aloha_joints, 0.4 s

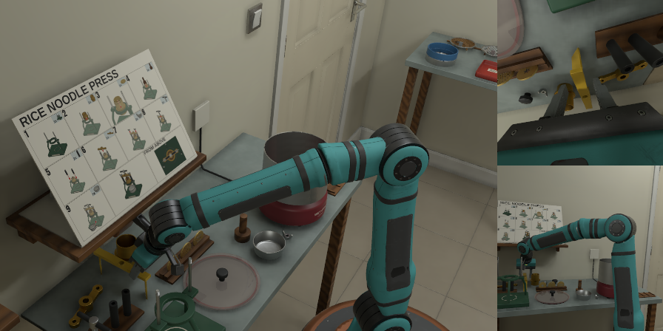R joints -40 3 105 -22 55 55, 630 386 95, 43 -4 -90, 9 100 0, 48. Camera -34 1256 1189, 33 -75 -58, -89 -44 6
[-0.695, 0.058, 1.836, -0.380, 0.957, 0.963, 0.44]

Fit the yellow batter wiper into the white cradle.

[-0.668, 0.090, 1.825, -0.366, 0.931, 0.928, 0.44]
